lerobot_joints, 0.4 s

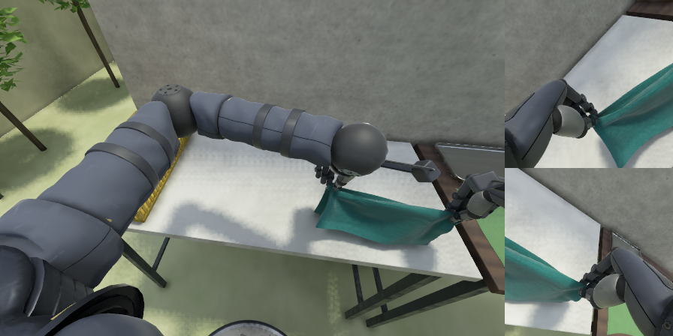R joints 113 71 -114 125 62 -62 61, 499 -280 135, 1 0 -100, 100 2 1, 0, tips 16 35 125, 22 49 125, 4 49 126, -13 47 121, -28 49 109. L joints 88 14 -86 110 52 -97 93, 486 -38 134, 0 0 -100, -100 -2 0, 0, tips 17 -41 124, 21 -54 127, 2 -48 126, -13 -47 122, -28 -49 109. Torso joints 620. Base. Camera 122 29 530, 63 25 -73, 36 -93 0
{"right_j1.pos": 112.6, "right_j2.pos": 70.5, "right_j3.pos": -114.1, "right_j4.pos": 125.0, "right_j5.pos": 61.9, "right_j6.pos": -62.2, "right_j7.pos": 61.2, "right_grip.pos": 0, "right_thumb_x.pos": 15.5, "right_thumb_y.pos": 34.6, "right_thumb_z.pos": 124.5, "right_index_x.pos": 21.5, "right_index_y.pos": 49.5, "right_index_z.pos": 125.4, "right_middle_x.pos": 3.6, "right_middle_y.pos": 49.1, "right_middle_z.pos": 126.1, "right_ring_x.pos": -12.8, "right_ring_y.pos": 46.9, "right_ring_z.pos": 121.2, "right_little_x.pos": -27.9, "right_little_y.pos": 48.7, "right_little_z.pos": 109.4, "left_j1.pos": 87.7, "left_j2.pos": 13.7, "left_j3.pos": -86.2, "left_j4.pos": 109.9, "left_j5.pos": 51.8, "left_j6.pos": -97.4, "left_j7.pos": 93.5, "left_grip.pos": 0, "left_thumb_x.pos": 17.2, "left_thumb_y.pos": -40.8, "left_thumb_z.pos": 123.7, "left_index_x.pos": 21.3, "left_index_y.pos": -54.2, "left_index_z.pos": 126.6, "left_middle_x.pos": 1.9, "left_middle_y.pos": -48.2, "left_middle_z.pos": 126.0, "left_ring_x.pos": -12.9, "left_ring_y.pos": -47.5, "left_ring_z.pos": 122.0, "left_little_x.pos": -28.0, "left_little_y.pos": -49.4, "left_little_z.pos": 109.2, "t1.pos": 619.5, "forward.pos": 0.0, "left.pos": 0.0, "turn_left.pos": 0.0}

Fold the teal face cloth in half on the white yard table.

{"right_j1.pos": 105.7, "right_j2.pos": 59.7, "right_j3.pos": -113.7, "right_j4.pos": 108.3, "right_j5.pos": 62.2, "right_j6.pos": -54.8, "right_j7.pos": 59.0, "right_grip.pos": 0, "right_thumb_x.pos": 19.5, "right_thumb_y.pos": 72.7, "right_thumb_z.pos": 105.5, "right_index_x.pos": 18.1, "right_index_y.pos": 27.1, "right_index_z.pos": 114.2, "right_middle_x.pos": 5.2, "right_middle_y.pos": 36.8, "right_middle_z.pos": 119.0, "right_ring_x.pos": -12.8, "right_ring_y.pos": 46.8, "right_ring_z.pos": 121.1, "right_little_x.pos": -27.9, "right_little_y.pos": 48.7, "right_little_z.pos": 109.4, "left_j1.pos": 84.4, "left_j2.pos": 13.2, "left_j3.pos": -86.8, "left_j4.pos": 94.6, "left_j5.pos": 48.0, "left_j6.pos": -87.1, "left_j7.pos": 82.3, "left_grip.pos": 0, "left_thumb_x.pos": 19.5, "left_thumb_y.pos": -73.3, "left_thumb_z.pos": 106.3, "left_index_x.pos": 19.2, "left_index_y.pos": -31.0, "left_index_z.pos": 116.0, "left_middle_x.pos": 5.6, "left_middle_y.pos": -37.0, "left_middle_z.pos": 119.4, "left_ring_x.pos": -12.9, "left_ring_y.pos": -47.5, "left_ring_z.pos": 122.0, "left_little_x.pos": -28.0, "left_little_y.pos": -49.4, "left_little_z.pos": 109.2, "t1.pos": 620.2, "forward.pos": 0.0, "left.pos": 0.0, "turn_left.pos": 0.0}
